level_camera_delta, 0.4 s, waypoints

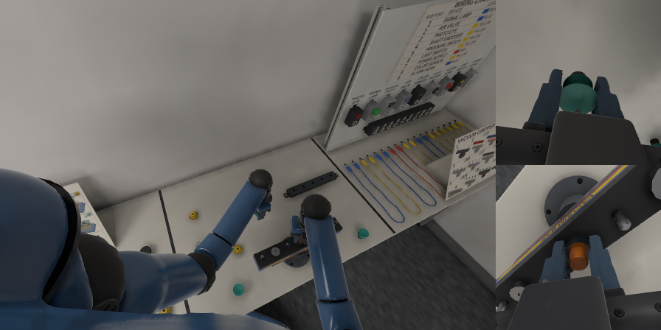R 185 772 283, 0 100 -1, -99 0 13, 26. L 41 817 406, 0 100 0, 41 0 -91, 36. Base. Camera 908, 0 78 62, 100 0 0

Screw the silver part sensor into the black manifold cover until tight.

R500500499500524500488 L500500500500500500489 B500500500
